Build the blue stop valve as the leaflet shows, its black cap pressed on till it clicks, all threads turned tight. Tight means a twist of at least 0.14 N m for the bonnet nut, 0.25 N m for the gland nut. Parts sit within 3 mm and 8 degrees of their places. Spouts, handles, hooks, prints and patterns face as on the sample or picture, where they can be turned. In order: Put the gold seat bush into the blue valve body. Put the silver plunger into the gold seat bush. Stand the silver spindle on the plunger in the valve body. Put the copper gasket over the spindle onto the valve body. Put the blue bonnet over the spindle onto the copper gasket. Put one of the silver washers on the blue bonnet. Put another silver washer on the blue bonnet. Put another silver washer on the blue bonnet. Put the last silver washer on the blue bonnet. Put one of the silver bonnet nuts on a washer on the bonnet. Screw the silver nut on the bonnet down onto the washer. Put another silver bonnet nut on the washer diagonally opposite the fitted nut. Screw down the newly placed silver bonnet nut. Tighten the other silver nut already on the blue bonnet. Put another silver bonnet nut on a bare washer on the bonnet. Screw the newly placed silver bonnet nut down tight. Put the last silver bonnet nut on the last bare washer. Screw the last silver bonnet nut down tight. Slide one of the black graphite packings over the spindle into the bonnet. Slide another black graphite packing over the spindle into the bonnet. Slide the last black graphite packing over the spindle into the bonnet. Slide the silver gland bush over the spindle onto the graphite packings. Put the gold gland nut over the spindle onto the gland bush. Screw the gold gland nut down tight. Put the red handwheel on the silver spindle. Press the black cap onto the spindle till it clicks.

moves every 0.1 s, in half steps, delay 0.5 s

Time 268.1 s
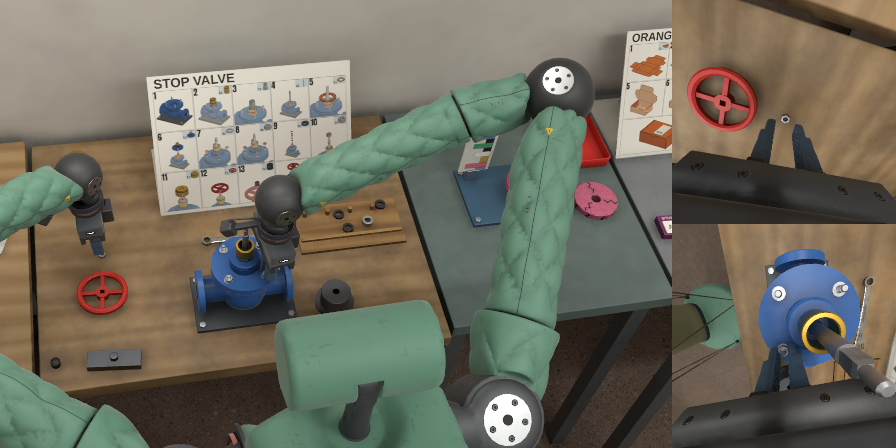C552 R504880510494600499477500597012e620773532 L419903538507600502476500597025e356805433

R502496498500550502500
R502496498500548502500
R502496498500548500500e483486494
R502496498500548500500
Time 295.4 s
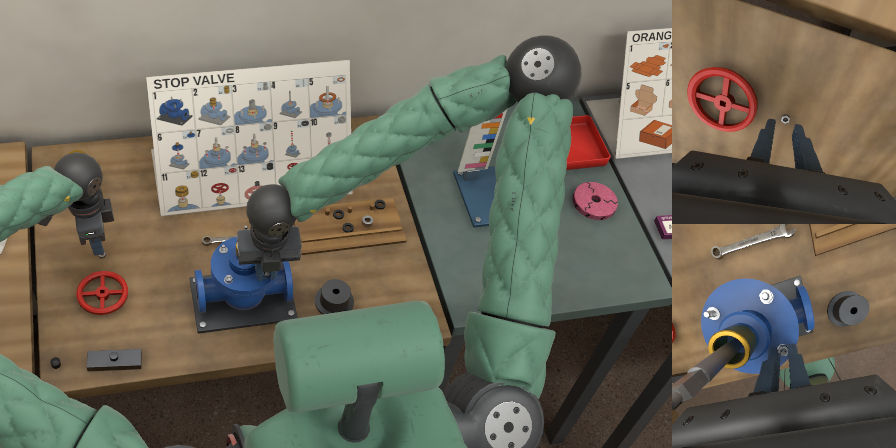C552 R503880509500600507600500508013e607754523 L418904538507600502476500597025e356805433

R504496499500500500507 L504520501
R504486499 L504532503
R504476499 L504536503
R502472500 L504530501
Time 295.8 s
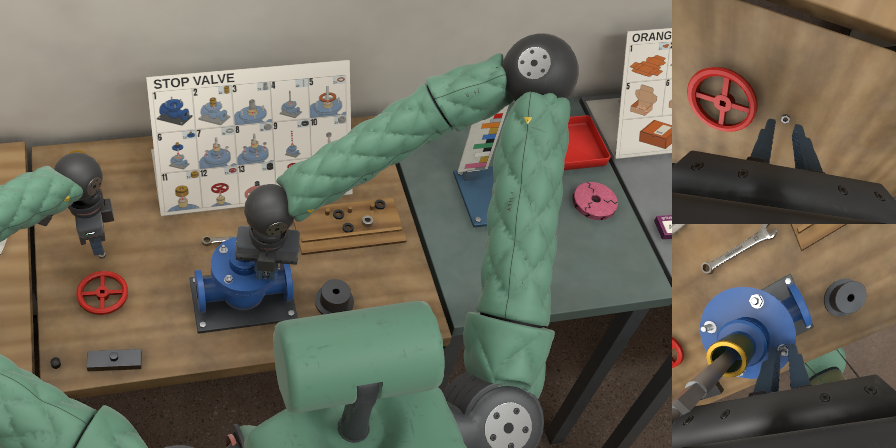C552 R503880509500600507600500497013e606754523 L418904538507600502476500597025e356805433

R502476498e501494496 L502522498
R502484498e496498501
Re495506505 L500500498
L502496500
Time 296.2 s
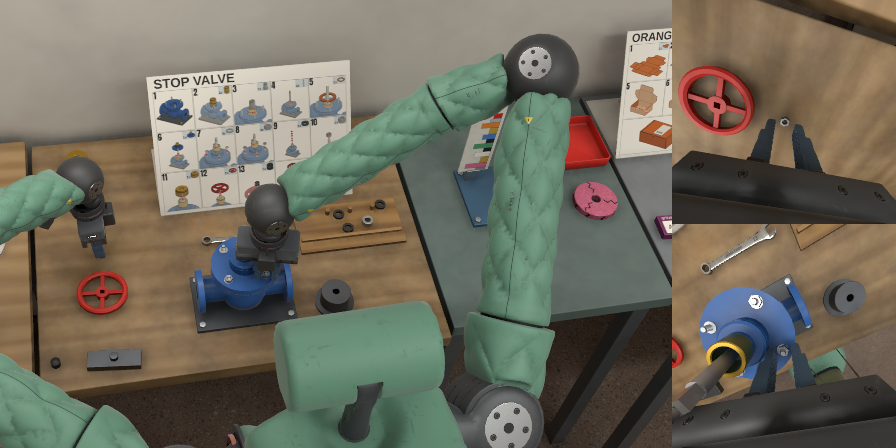C552 R503878509500600506600500496020e608753522 L419910539507600501476500597025e356808436

hold
hold
hold
L502496498500500500475
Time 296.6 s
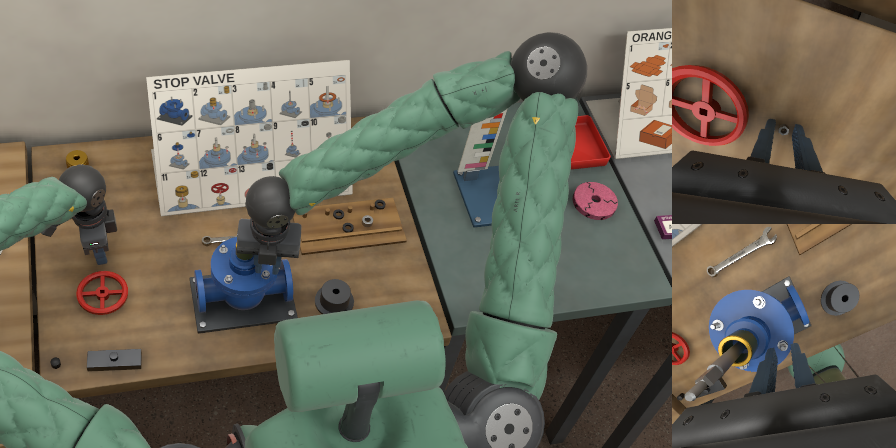C552 R503875509500600507600500497020e608751521 L419913539507600502476500597025e356810436

hold
R502498498
hold
hold
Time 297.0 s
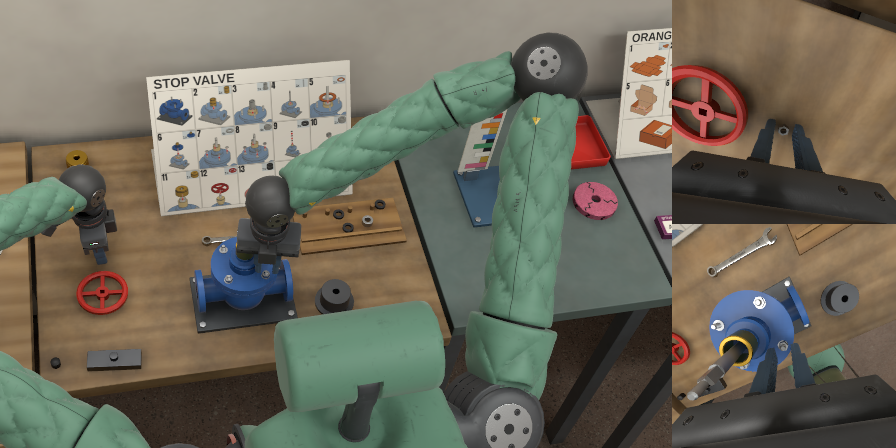C552 R503875509500600506600500497020e608751521 L419913539507600502476500597025e356810436

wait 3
R504482501502500502513 L506484497
R507466507 L510468497500498502500e507490511
R516460518500490500500 L523456493500496502500e509478511
R524464531498478498500 L539450489500494500500
R535474552498464498500 L557446487500492500500
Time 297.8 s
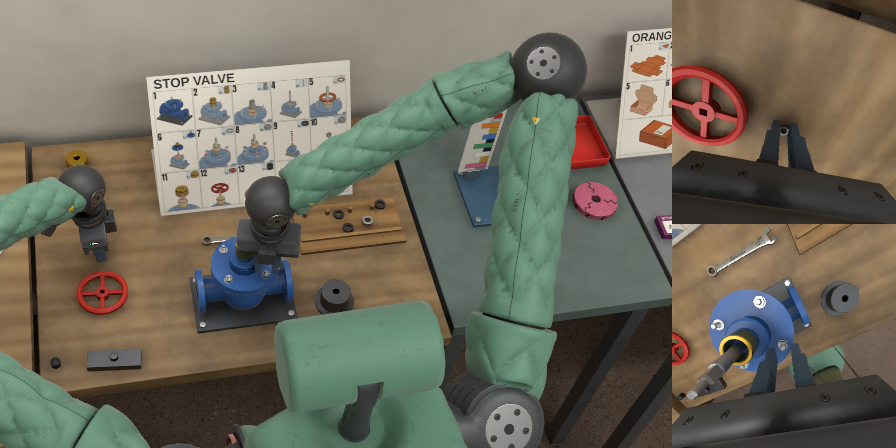C552 R503875509500600506600500497020e608751521 L419913539507600501476500597012e356810436

R545486569498454496500 L574440482500492500500
R555500584498450496500 L590434476500494500500e524466527
R561510597498448498500 L603426473500492500500e528458533
R568520606498444498500 L611424470500490500500e535454538
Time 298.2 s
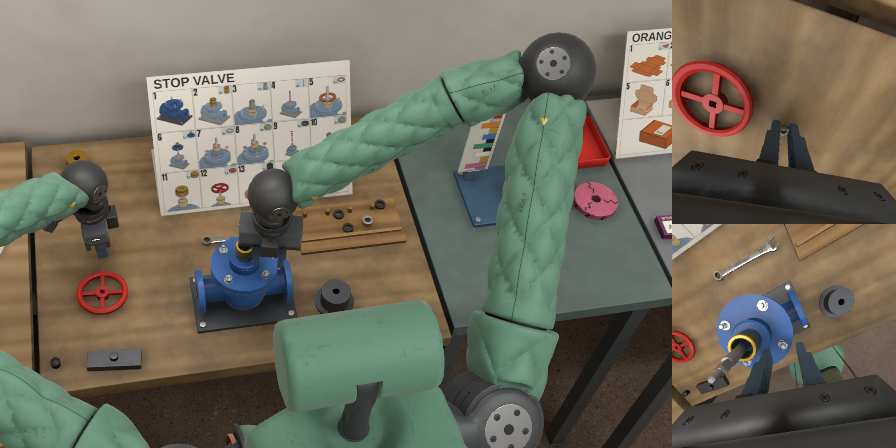C552 R506868513500600507600500504033e616751519 L423906538506600502474500596012e357805436

R571524610498438498500 L617424469500490500500e540454543
R571528612498434498500 L615426467500490498500e544454545
R569530610498434498500 L611428470498490498500e546454546
R564540603498436498500 L601436473498492498500e548460546
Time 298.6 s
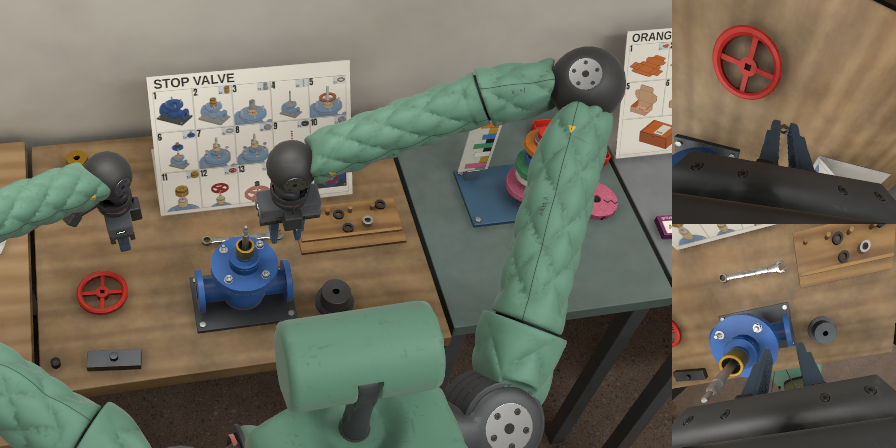C552 R516868530500600504593499537033e632762522 L440893534506600503468499595012e361797439

R556550590498438498500 L590450476500492500500
R546564575500448500500e511562521 L572462479500492500500
R533572556500464500500e505570526 L556478483500494500500
R521578538502482500500e504584530 L539494487500494498500
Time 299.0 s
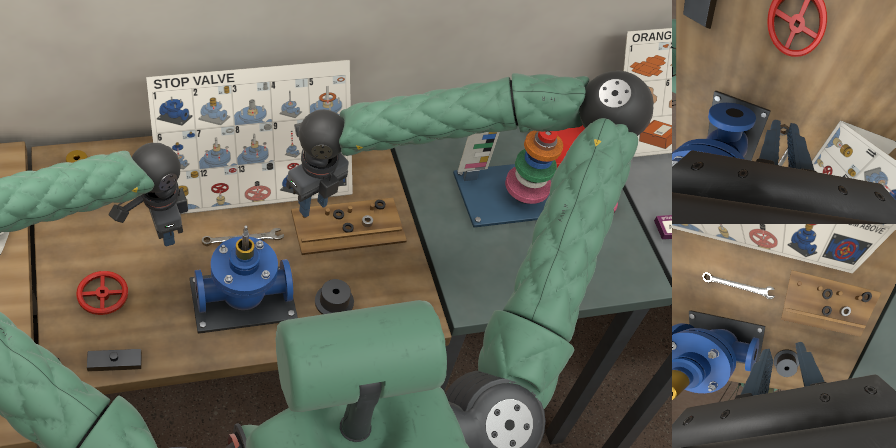C552 R530874553499600502567499574033e646776525 L463878528506600503461500592012e369786446

R513578521 L523510491
R505562507 L509518495
R500542500500500500500 L501518496
R498520496 L499510496
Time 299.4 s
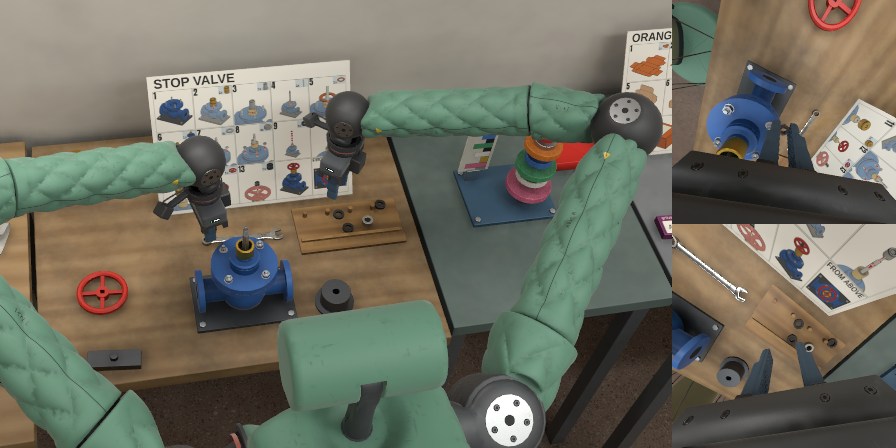C552 R539885568499600500539500592033e652789528 L478871524505600503457500590012e377779453

L499504496
hold
hold
hold
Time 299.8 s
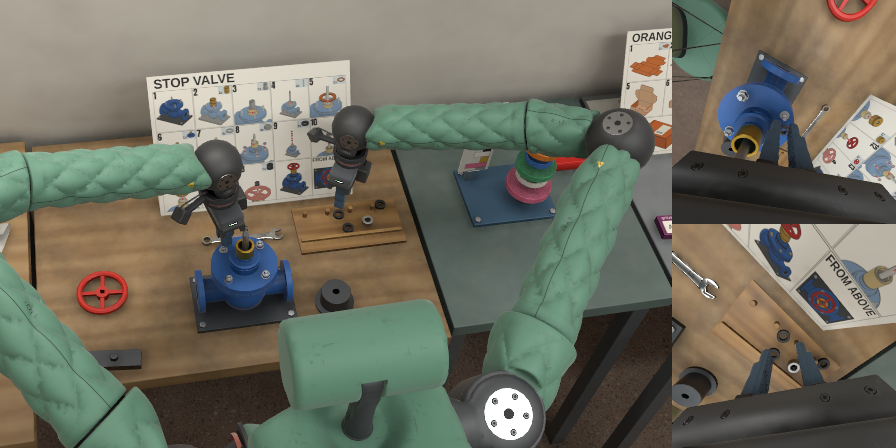C552 R542899573499600500534500594033e653799531 L483873523506600503455500589012e378780456

hold
R498496498 L496498497
R496496499 L496498497
hold
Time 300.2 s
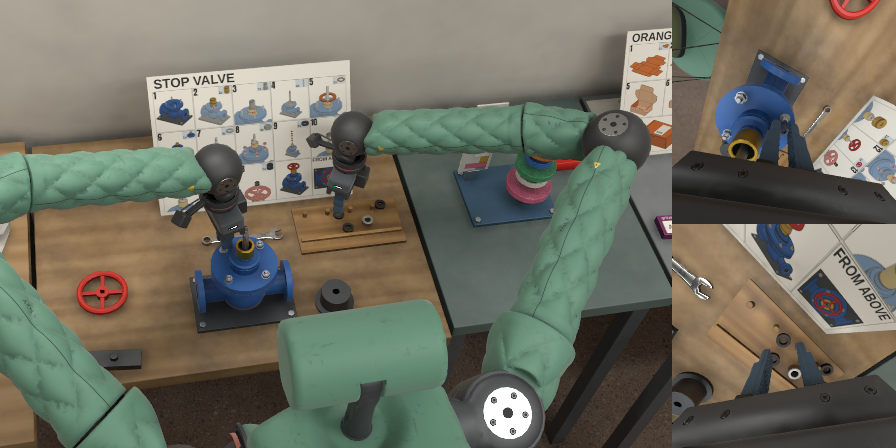C552 R542901573499600500534500594033e652800531 L483874523506600503455500589012e378780456

R498496496
hold
hold
hold
hold
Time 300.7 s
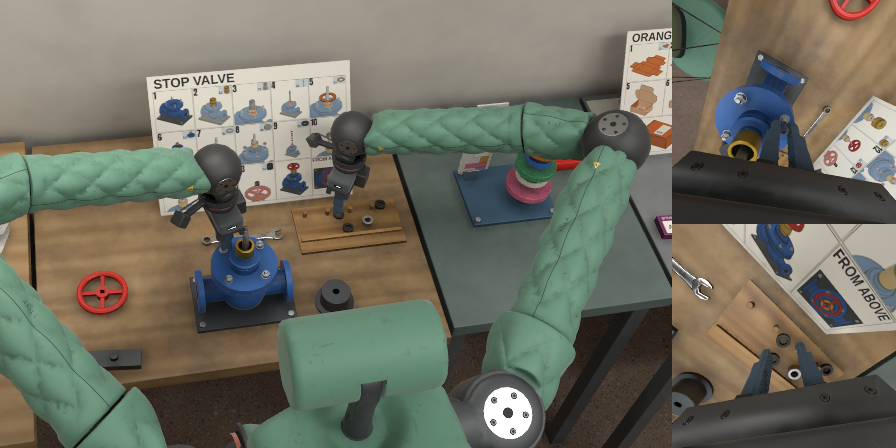C552 R541901573499600500534500594033e652800531 L482875523506600503455500589012e378780456

hold
L498500498
L498504498
L496508497
L498508496
L498508498
L500508498
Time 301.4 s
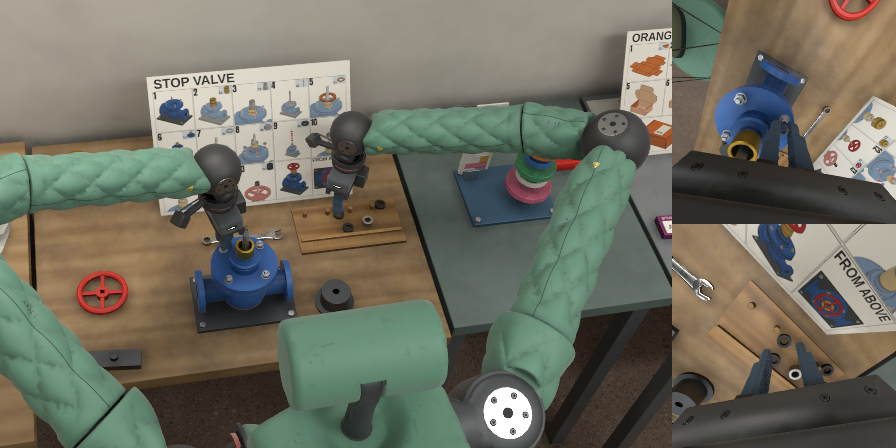C552 R541901573499600500534500594033e652799531 L482875523506600503455500589012e378780456

L500508498
L500510498502498500500
L500506498
L500502498
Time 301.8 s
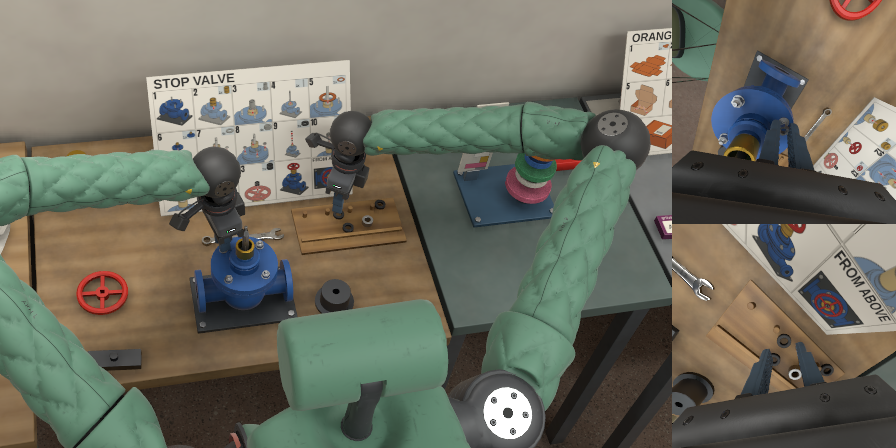C552 R541901573499600500534500594033e652799531 L482877523506600503455500589012e378782456

hold
hold
L500500498500542500500e501516510
L500500500500582500500
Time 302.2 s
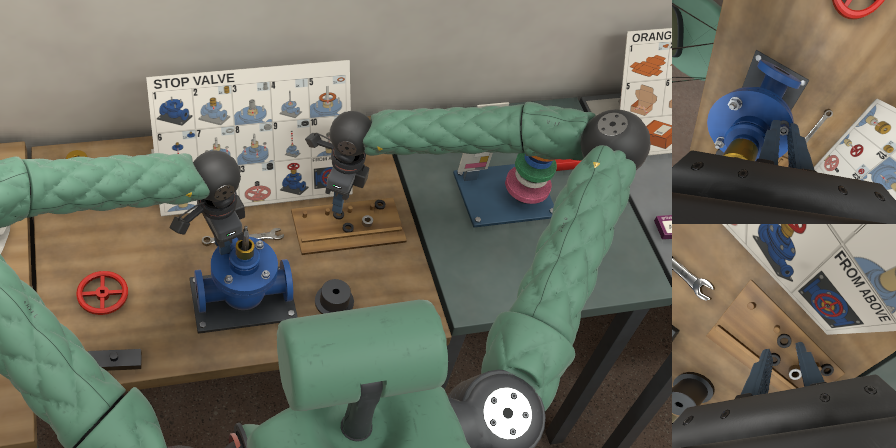C552 R541901573500600500534500594033e652800531 L482879523506600503454500589012e378783457

L500500500500606500500
L500500500500612500500e496540519
L500500500500616500500
L500500500500614500500e503534522
L502500500500618500500
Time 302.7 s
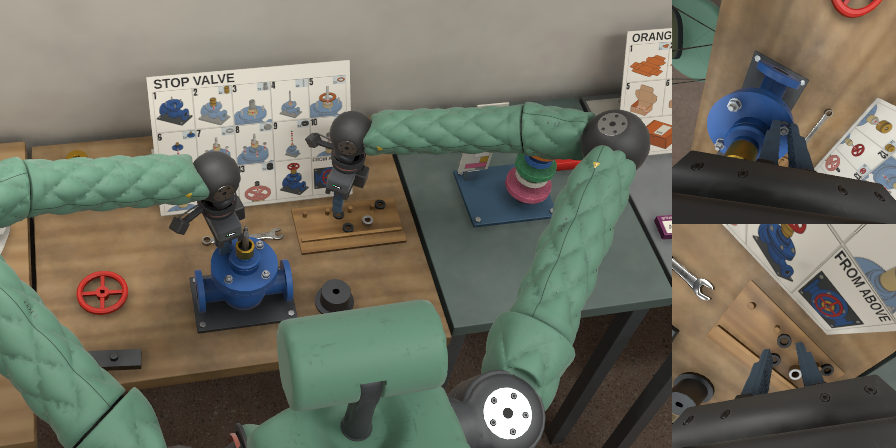C552 R541901573499600500534500594033e652800531 L482879523506600502472500596012e377785457

L502500500500620500500e507532525
L502500500500616500500
L502500500500608500500e507528521
L500500498500582500510
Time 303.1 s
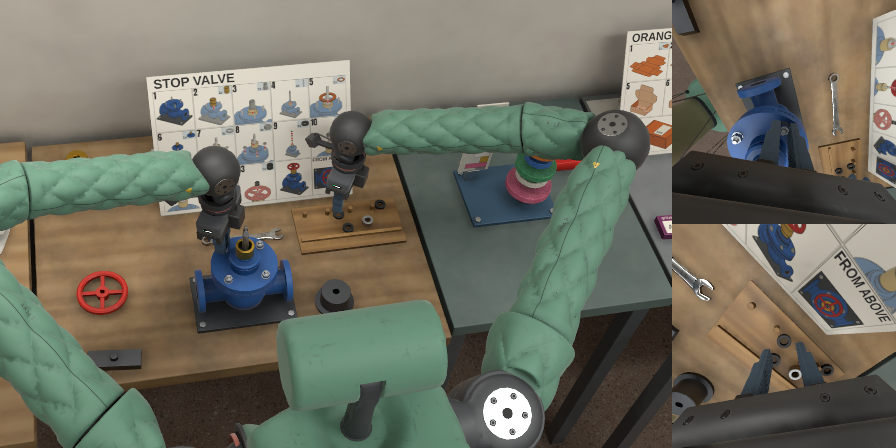C552 R541901573499600500534500594033e652800531 L482879523506600497547500588012e376791459

L500500498500544500508
L500500498500496500500
L498500498500444500500e502494500
L498498498502408500500
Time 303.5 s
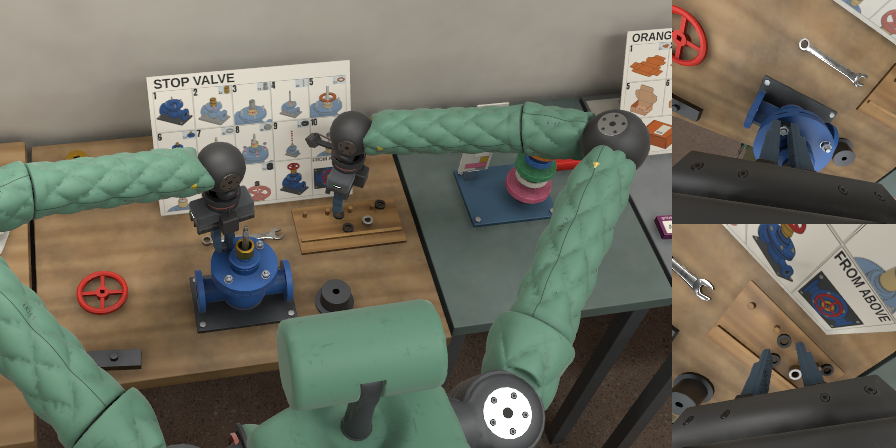C552 R541901573500600500534500594033e652800531 L482879523501600493599500517012e377796463

L498496496502390500500e499486492
L498498496500386500500
L498498496500382498500e499482490
L499500496502388498500
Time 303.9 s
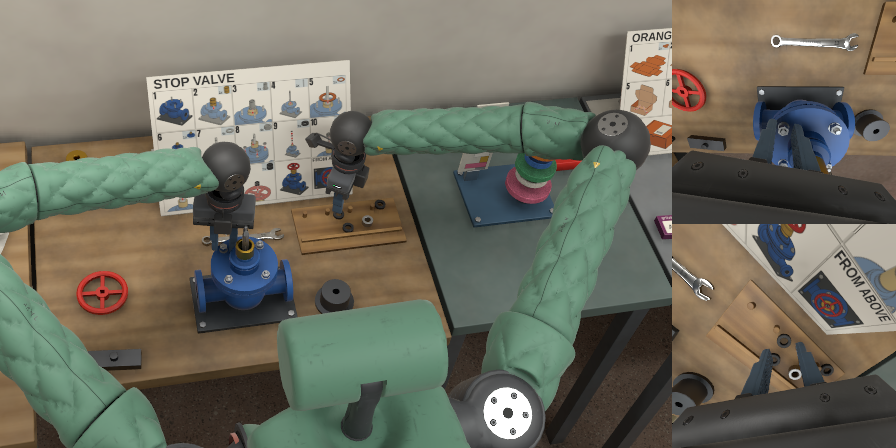C552 R541901573499600500534500594033e652800531 L482880524500600493600500507020e377796463

L499498496502386500500
L499498496500388500500e508478497
L498498496500392500500
L499498496500404500489e510476501
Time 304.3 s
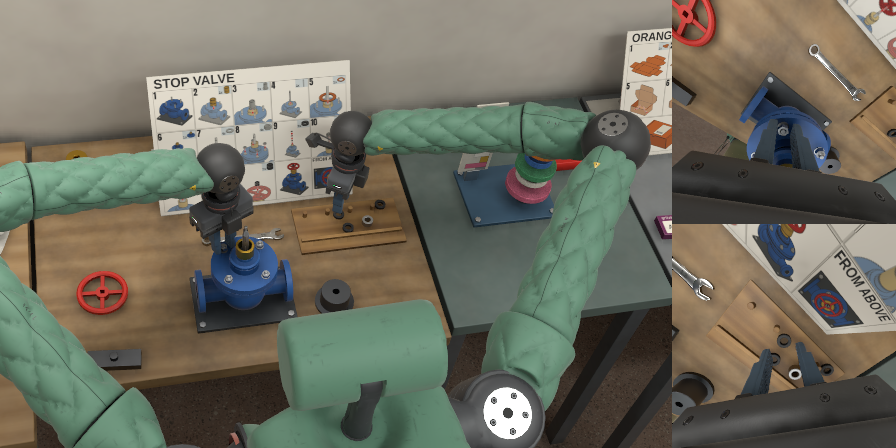C552 R541901573499600500534500594033e652800531 L482880523505600495566501575020e376791460

L499498496500438500500
L500498498500478500500
L498498498500534500500
L498498498500578500500e493532511
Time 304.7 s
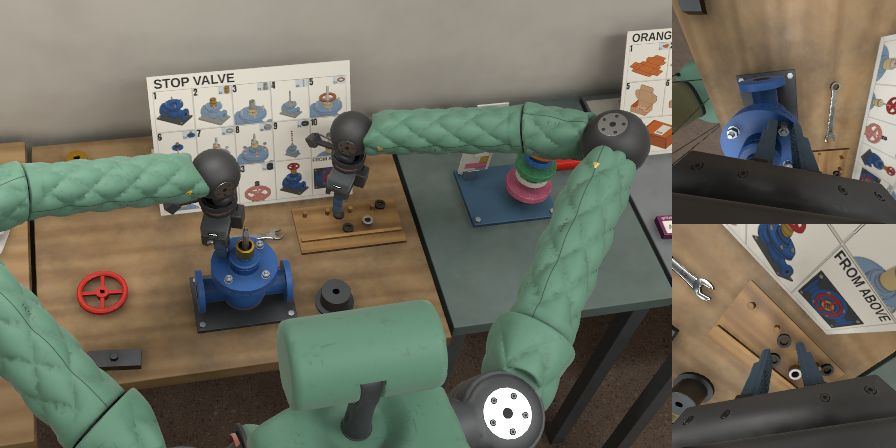C552 R541901573499600500534500594033e652800531 L482880523506600501483500599020e377785457

L498498498500602500496
L498498500500612500500e496538517
L500498500500614500500
L500498500500614500500e501534520
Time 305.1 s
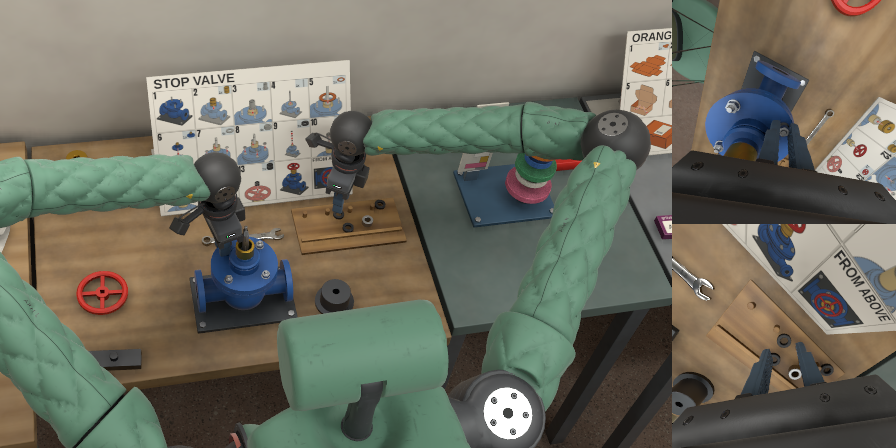C552 R541901573499600500534500594033e652800531 L482880523506600502466500594013e378784457

L500498500500612500500
L500498500500618500500e507532523
L500498500500614500500
L500496500500608500500e509520519
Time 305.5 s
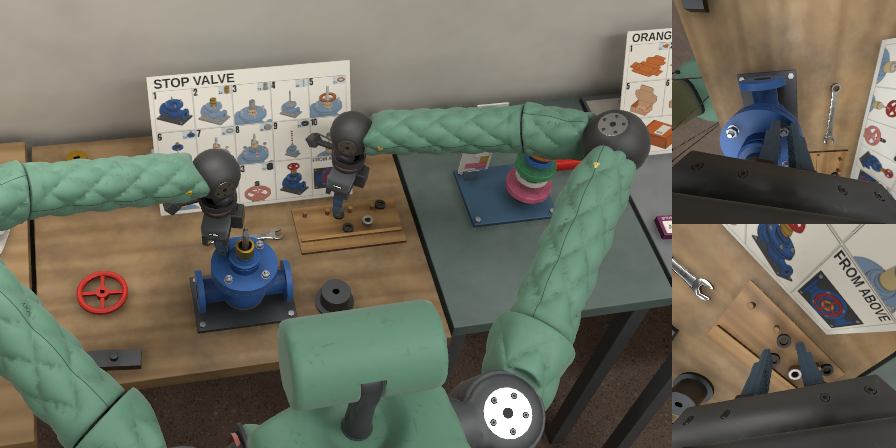C552 R541901573499600500534500594033e652800531 L482880523506600498531500595012e376790459

L500496500500580500510
L500496500500544500508
L500496498500492500500
L498498498500442500500e500498500
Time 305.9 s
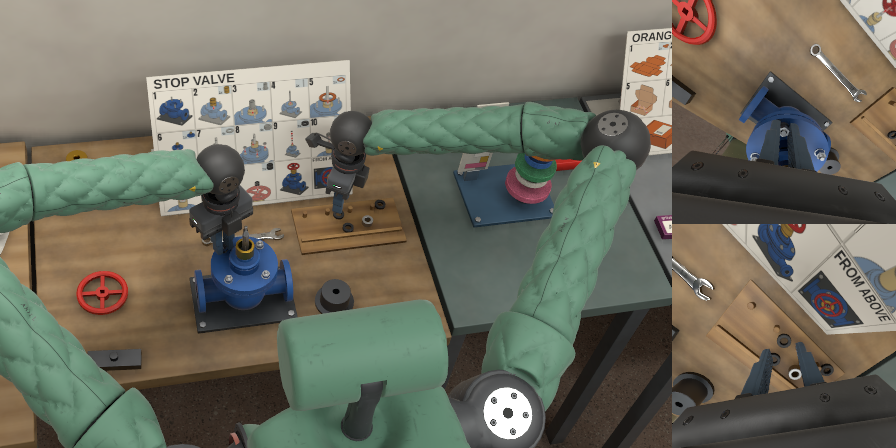C552 R541901573499600500534500594033e652800531 L482880523502600493594501534012e377795462

L498498496502406500500
L498496496502390500500e497486490
L498496496502384498500
L498496498500384498500e501482492
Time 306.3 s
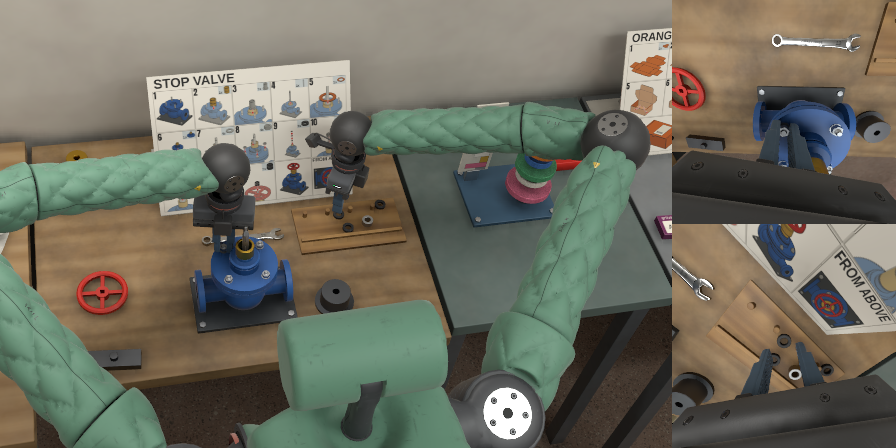C552 R541901573499600500534500594033e652800531 L482880524499600493600500498022e377797463

L498498496500386500500
L499498496500388500500e505478495
L499498496502390500500
L499496496502392500500e510476499
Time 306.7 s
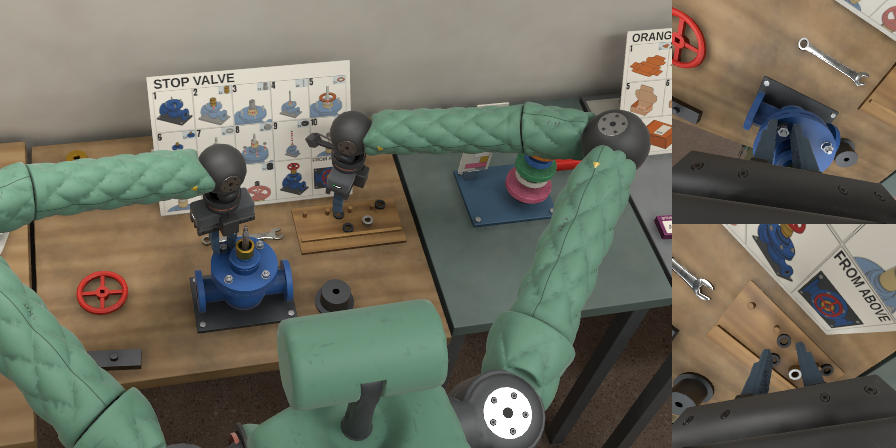C552 R541901573499600500534500594033e652800531 L482880523504600495574500568020e376793460

L499496496500406500500
L499498496500438498500
hold
hold
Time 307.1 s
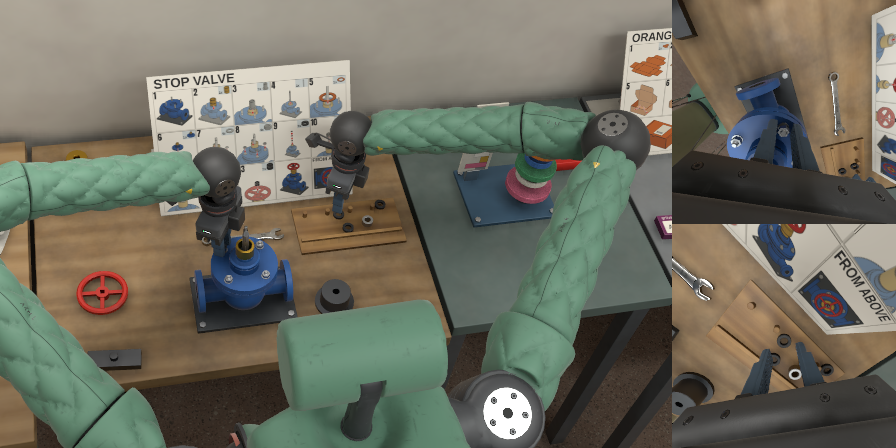C552 R541901573499600500534500594033e652800531 L482880523506600500501500600020e377787458

hold
L500498498500498500489
L500496498500502500500
L500496498500538502500e501514510
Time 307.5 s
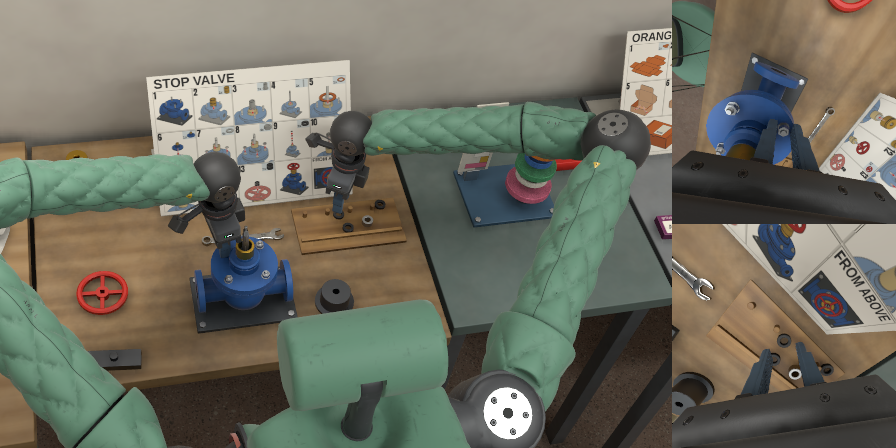C552 R541901573499600500534500594033e652800531 L482880523506600503458500591020e377784457

L498498498500578502500
L498498500500600500500e496534515
L500498500500608498500
L500498500500612500496e498536518
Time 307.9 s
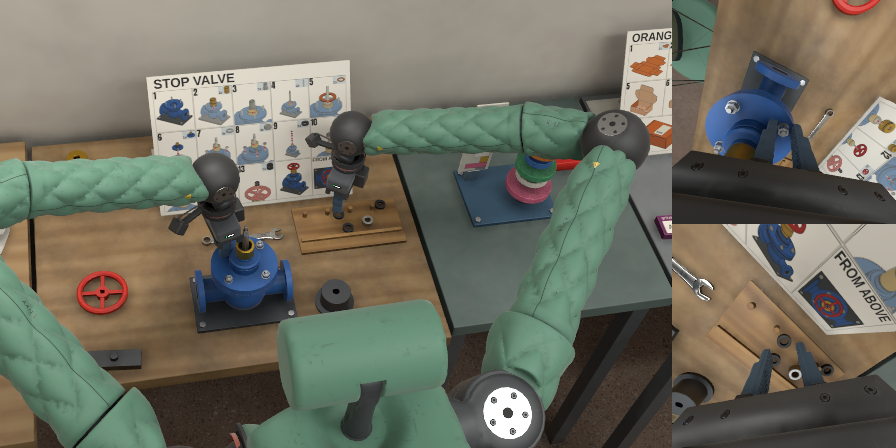C552 R541901573500600500534500594033e652799531 L482880523506600503457500590020e377784457

L500498500500612500500
L500498500500616500500e505532522
L500498500500618500500
L500498500500612500500e507526521
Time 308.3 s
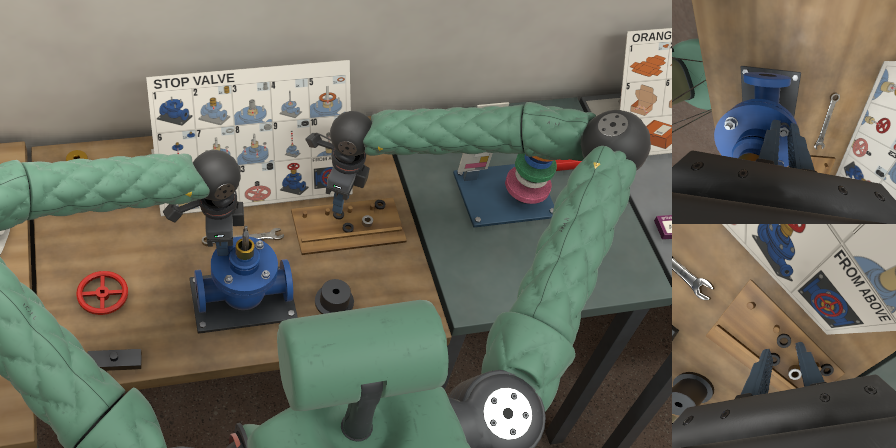C552 R541901573499600500534500594033e652799531 L482880523506600499511500599013e376789458

L500498500500606500500
L500496500500580500510
L500496500500544500508
L500496498502494500500e502502504
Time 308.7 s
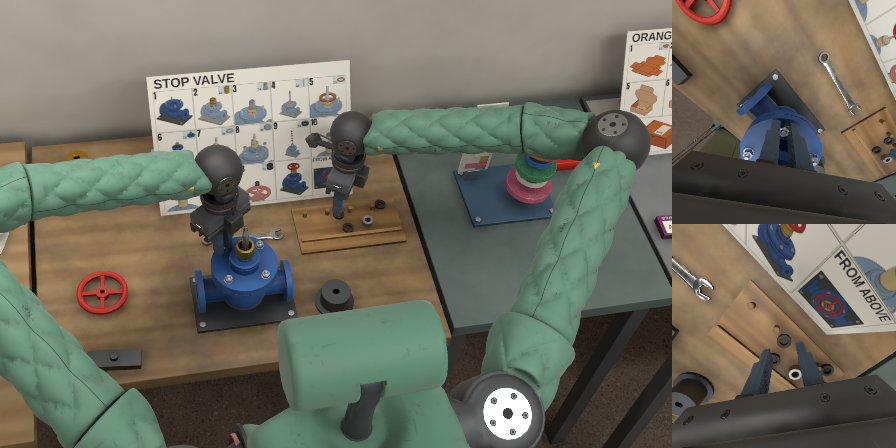C552 R541901573499600500534500594033e652800531 L482880523503600494586501552012e377794461

L498498496502442500500e500494498
L498498496500406500500
L498498496500390498500e497490492
L498498498502386498500
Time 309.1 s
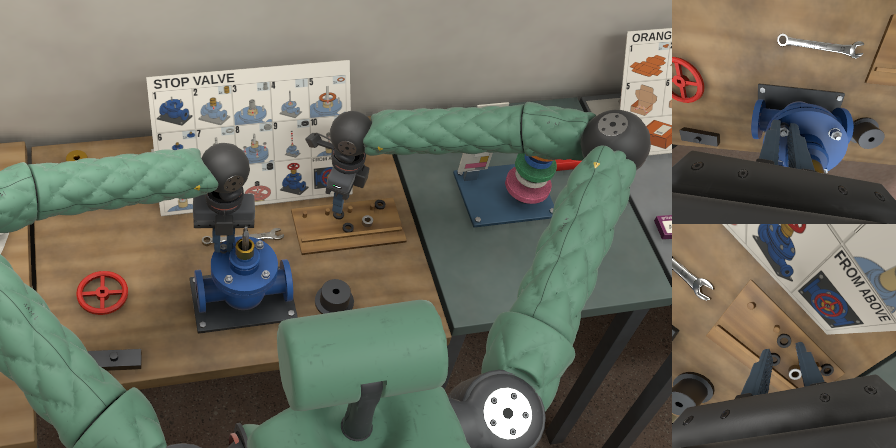C552 R541901573499600500534500594033e652800531 L482880523499600493600501500017e377797464

L498496498502384500500e501480490
L499498496500388500500
L499496496500386500500e505478495
L499496496500388498500
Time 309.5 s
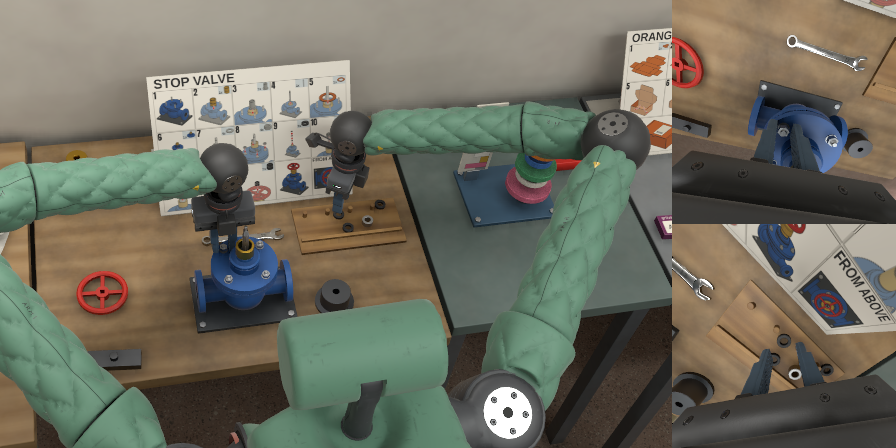C552 R541901573499600500534500594033e652799531 L482880523502600493591501542020e376794462

L499496496502394500500e508474497
L499498496502404500489
L499498496500440500500
L498498496500478500500
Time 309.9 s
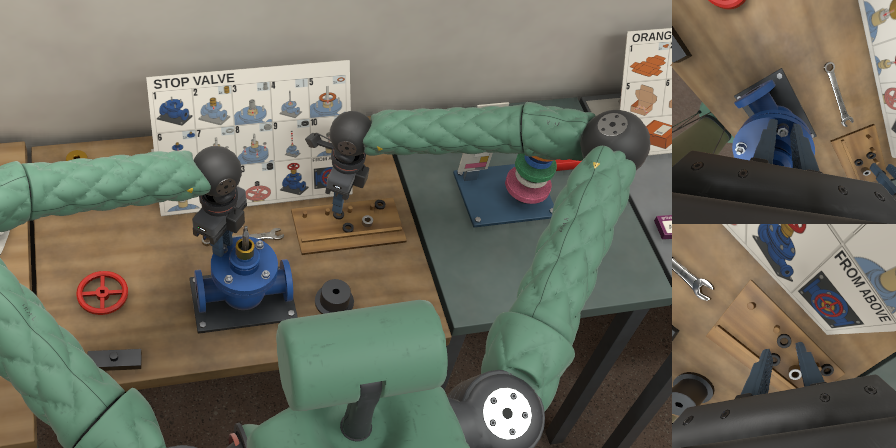C552 R541901573499600500534500594033e652800531 L482880523506600498531500595020e376789459

L498498498500534500500e499514508
L498498498500578500500
L498498498500602500496e494538515
L498498500500610500500
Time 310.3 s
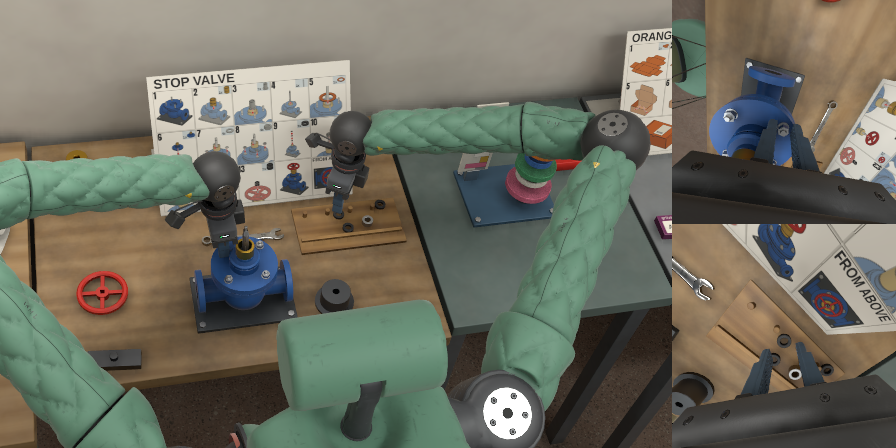C552 R541901573499600500534500594033e652800531 L482880523506600503461499592014e378784457

L498498500500612500500e501538520
L498498500500614500500
L500498500500614500500e505532522
L500498500500616500500
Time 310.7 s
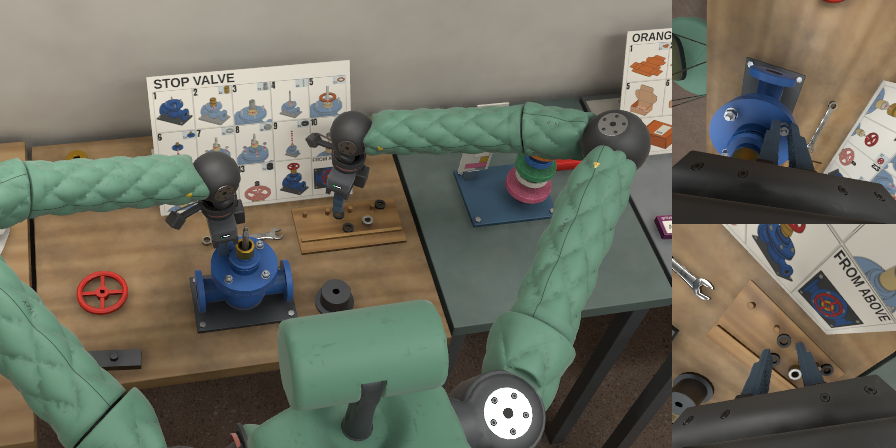C552 R541901573499600500534500594033e652799531 L482880523507600501491500600012e376787458

L500498500500614500500e511522523
L500498500500608500500
L500498500502582500510
L500498500502542500508
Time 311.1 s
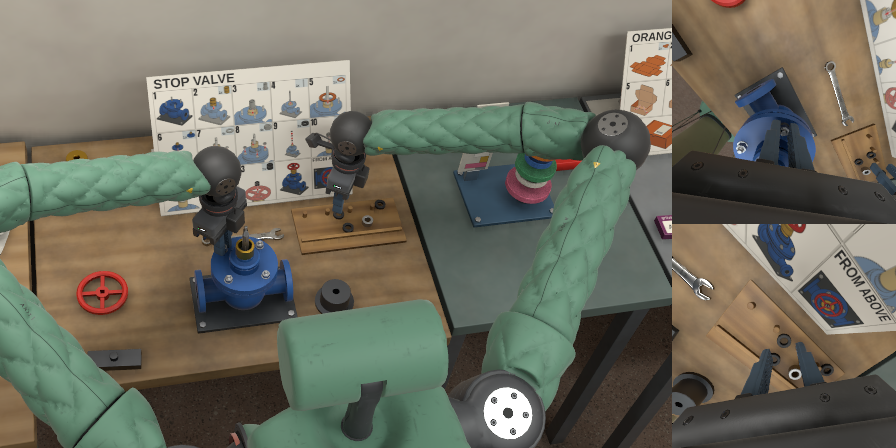C552 R541901573499600500534500594033e652800531 L482880523505600495565500576012e376793460

L498498500500494500500
L498496498500442500500e502494500
L498496496502406500500
L498496496502388500500e499486492
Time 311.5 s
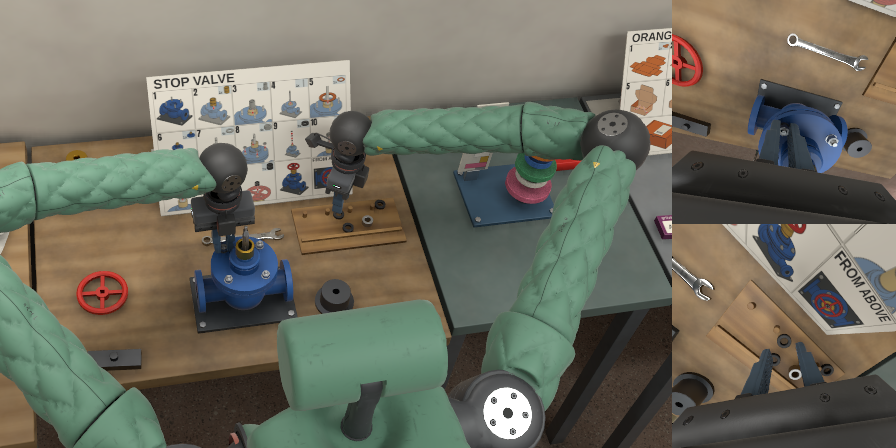C552 R541901573499600500534500594033e652800531 L482880523500600493600500503014e377797463

L498498496500386500500
L498496496500384500500e501480492
L499498496500388498500
L499496496502386498500e503478492
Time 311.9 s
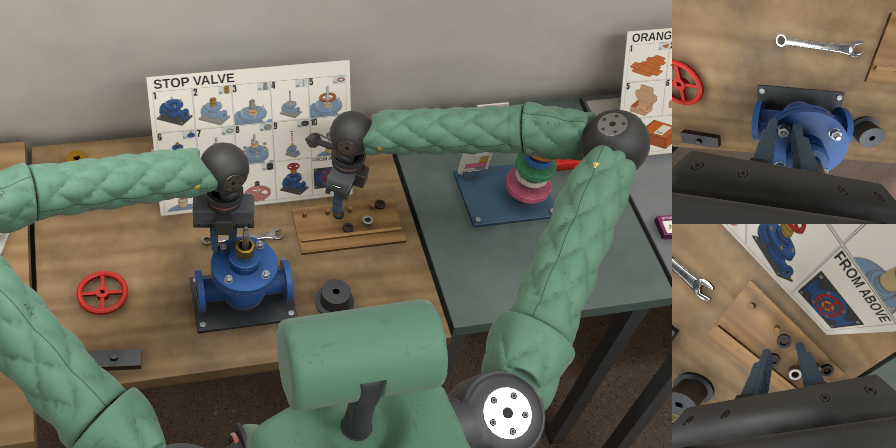C552 R541901573499600500534500594033e652800531 L482880524501600493597500524020e377795462

L499498496502388500500
L499496496500394500500e512474500
L499498496500404500500
L500498498500442500500
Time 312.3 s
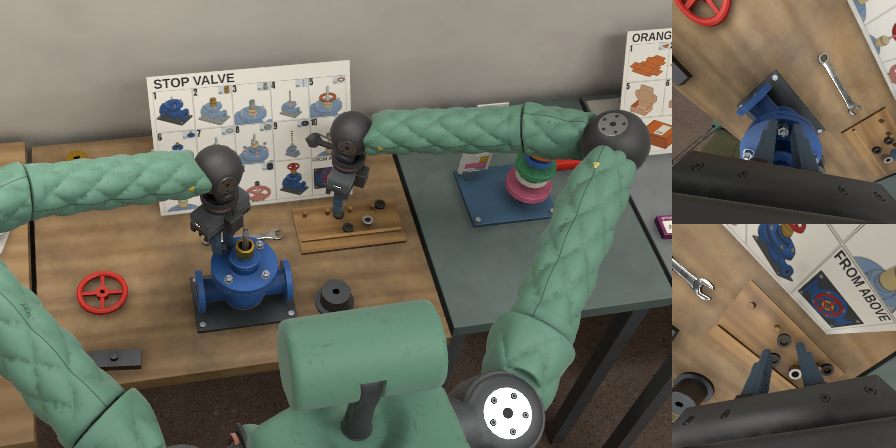C552 R541901573499600500534500594033e652800531 L482880523506600497541500591020e376790459

L500498498500478500500
hold
hold
L498496496500500500489
